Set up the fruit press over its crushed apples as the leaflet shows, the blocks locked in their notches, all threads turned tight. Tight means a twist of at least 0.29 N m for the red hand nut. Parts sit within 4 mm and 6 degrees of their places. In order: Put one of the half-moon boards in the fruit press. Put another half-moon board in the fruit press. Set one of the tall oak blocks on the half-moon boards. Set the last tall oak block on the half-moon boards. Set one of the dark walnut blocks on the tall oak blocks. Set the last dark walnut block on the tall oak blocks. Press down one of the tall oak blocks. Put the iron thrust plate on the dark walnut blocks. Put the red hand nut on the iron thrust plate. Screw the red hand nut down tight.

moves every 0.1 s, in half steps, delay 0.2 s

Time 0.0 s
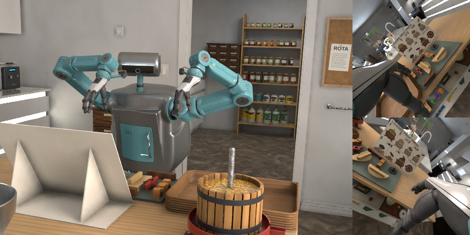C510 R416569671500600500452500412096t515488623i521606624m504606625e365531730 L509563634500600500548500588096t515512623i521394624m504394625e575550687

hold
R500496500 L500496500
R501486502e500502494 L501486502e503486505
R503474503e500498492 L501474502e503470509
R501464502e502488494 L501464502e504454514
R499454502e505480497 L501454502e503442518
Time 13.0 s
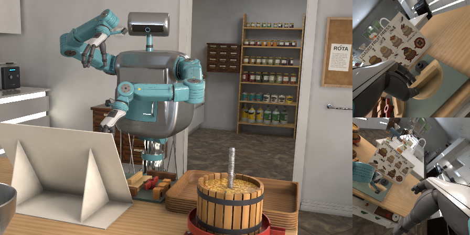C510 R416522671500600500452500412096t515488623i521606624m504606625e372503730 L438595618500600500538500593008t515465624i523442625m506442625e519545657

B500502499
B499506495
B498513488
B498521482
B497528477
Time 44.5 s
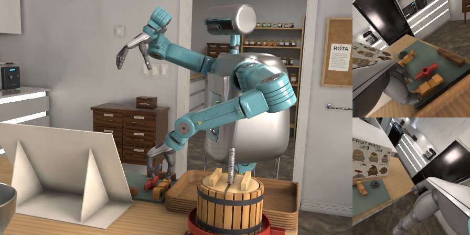C510 R459522644499600500401499485096t515488623i521606624m504606625e479502715 L491608563506599516595500469021t515479624i515428625m506457575e572531523

hold
L500514500
L501528498502498501500
L501536498
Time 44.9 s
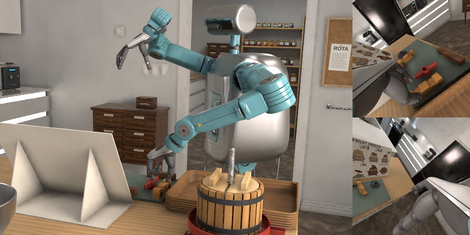C510 R459522644499600500401499485096t515488623i521606624m504606625e479502715 L490609563505599516595500469021t515479624i515428625m506457575e571531523

L500534500
L500528500
L500522500
hold
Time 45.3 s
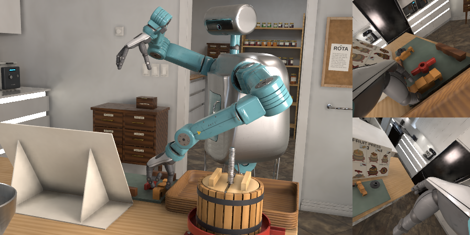C510 R459522644500600500401500485096t515488623i521606624m504606625e479502715 L490616563505598517595500470021t515479624i515428625m506457575e569533523

L500504500
hold
Lt500494500i500505500
Lt500489500i500511500
Lt500488500i501511500
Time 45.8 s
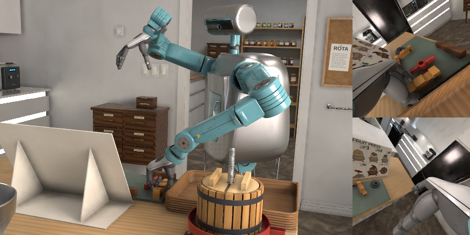C510 R459522644500600500401500485096t515488623i521606624m504606625e479502715 L490618563505598517595500470021t515478624i515428625m506457575e568534523

Lt500497499i500503499
Lt500494498i501506498m500500498
Lt501489496i502511496m500500497
Lt501486496i502513496m500500497
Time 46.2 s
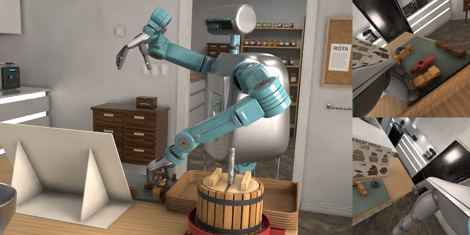C510 R459522644500600500401499485096t515488623i521606624m504606625e479502715 L491618563505598517595500470010t515471625i515435625m506457574e568534523

Lm500500497
L500496500m500500497
L500488500m500500497
L500476500m500500497
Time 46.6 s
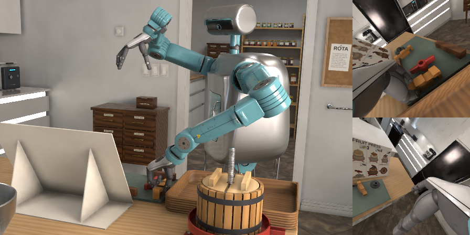C510 R459522644500600500401500485096t515488623i521606624m504606625e479502715 L491618563505598517595500470008t515470624i516436625m506456571e568534523

L500462500
L500454500m500500497
L500456500
L500468500m500500497
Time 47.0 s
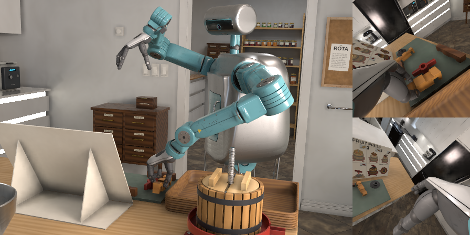C510 R459522644500600500401500485096t515488623i521606624m504606625e479502715 L490612563505598517595501470008t515469624i516436625m506456567e570533523

L498484499
hold
Lm500499499
hold
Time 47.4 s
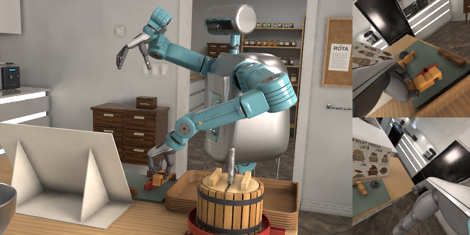C510 R459522644500600500401500485096t515488623i521606624m504606625e479502715 L490607563505598517595500470008t515469624i516436625m506456564e572531523

L502498501
L502484501
L503468497500498500500
L507452490500492500500
L516442482500486500500e541486502
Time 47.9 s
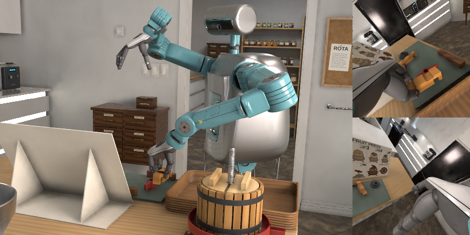C510 R459522644500600500401500485096t515488623i521606624m504606625e479502715 L491605563505598517595501470009t515469624i516436625m506455563e573530523

L525440474501478498500e555484506
L529444467502470499500e564486511
L532446464502464501500
L534448462502462501500
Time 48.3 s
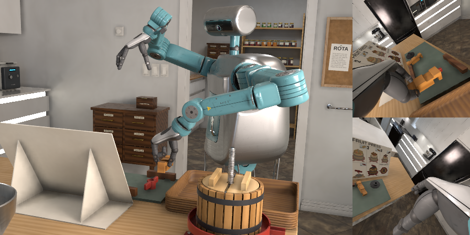C510 R459522644500600500401500485096t515488623i521606624m504606625e479503715 L494593559503598518598500482009t515469624i516436625m506455563e581527524

L534446462502462499500
L534446462502462499500
L534448462502462499500
L532448462500462500500t502487496e551496524
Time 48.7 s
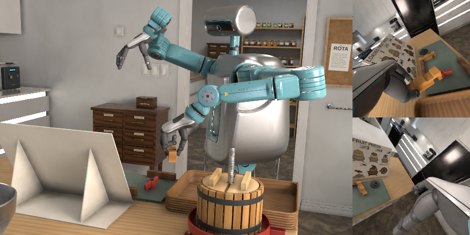C510 R459522644500600500401500485096t515488623i521606624m504606625e479503715 L501582551498598519600500509009t515469624i516436625m506455563e595524527

L532446462500462500500
L534446464502462501500
L534448462502462501500
L534448462502462501500
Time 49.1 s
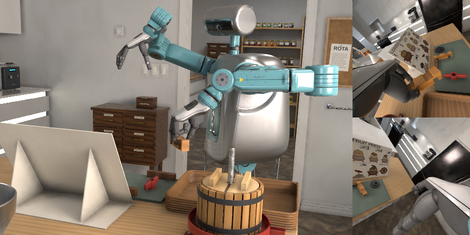C510 R459522644500600500401500485096t515488623i521606624m504606625e479503715 L508571543492598519593500537009t516469624i516436625m506455563e606522533

L535452458502462501500
L538454457502462501500
L541458454500462500500e527498523
L542464452500462500500e523502520
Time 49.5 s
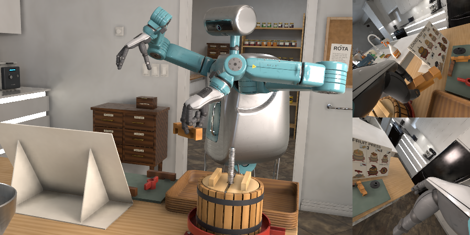C510 R459522644500600500401500485096t515488623i521606624m504606625e479503715 L516560534486598517579500561009t516469624i516436625m506455563e614521538

L542470450502462501500
L545474449502462501500
L547480447500462500500
L546484445500462500500
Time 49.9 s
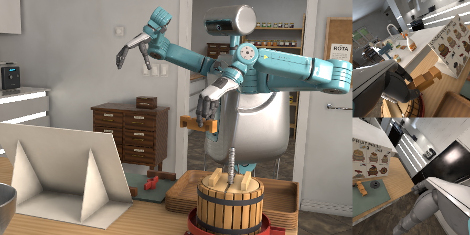C510 R459522644500600500401500485096t515488623i521606624m504606625e479502715 L524553524481597514559500580009t516469624i516436625m506455563e620520543

L549490442500462500500
L555494435500466500500
L562500425500476500500e522508523
L563508421500488500500
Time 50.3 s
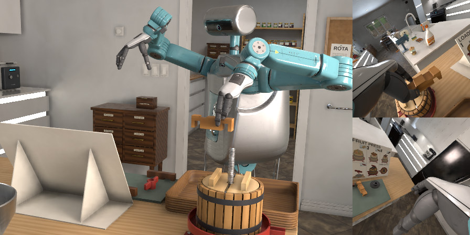C510 R459522644500600500401500485096t515488623i521606624m504606625e479503715 L534550512478597509535500594009t516469624i516436625m506455563e624518547

L548536437
L529564461
L510574480
L500570492
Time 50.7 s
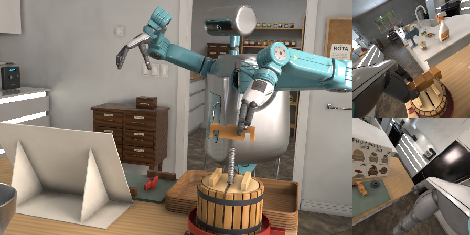C510 R459522644500600500401500485096t515488623i521606624m504606625e479503715 L546555498477597507528499596009t516469624i516436625m506455563e628520552

L499560498e504522501
L499550498
L499536498
L499526498
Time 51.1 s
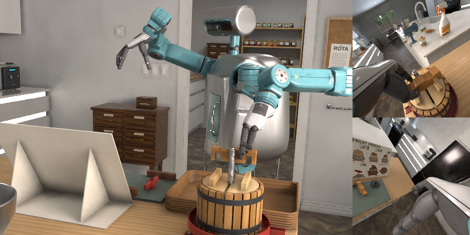C510 R459522644500600500401500485096t515488623i521606624m504606625e479503715 L546568496477597507528500596009t516469624i516436625m506455563e629524552

hold
L500504500
hold
hold
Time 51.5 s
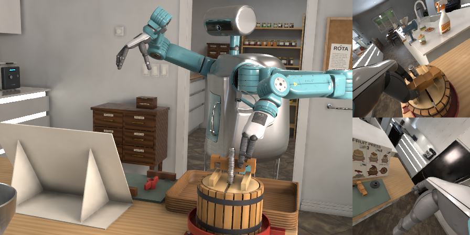C510 R459522644500600500401500485096t515488623i521606624m504606625e479503715 L546573496477597507528500596009t516469624i516436625m506455563e628526552

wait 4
L499502502498502501500
L499504502
L499506502
L500508500
L500510500
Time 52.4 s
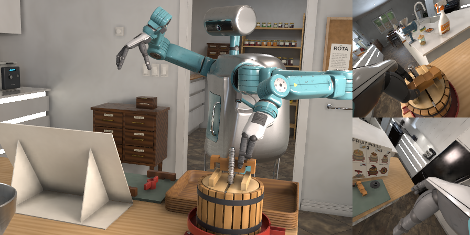C510 R459522644500600500401500485096t515488623i521606624m504606625e479503715 L546574496477597506529501596009t516469624i516436625m506455563e629526552

L500510500
L500510500
L500512500
L500512500
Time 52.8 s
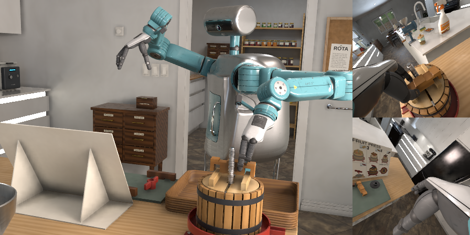C510 R459522644500600500401500485096t515488623i521606624m504606625e479503715 L546576496477597506529501596009t516469624i516436625m506455563e629527552

L500510500
L500510500
L500512500
L500512500
